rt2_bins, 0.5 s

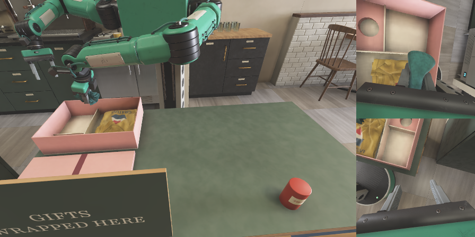R 359 -496 218, 30 22 -93, 66 -75 3, 65. L 438 -233 166, -21 -31 -92, -94 -19 28, 23. Base. Camera 985 304 541, -77 -18 -61, -21 98 -2

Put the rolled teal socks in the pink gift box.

0 128 128 128 128 128 128 105 131 76 114 127 133 126 206 128 128 128
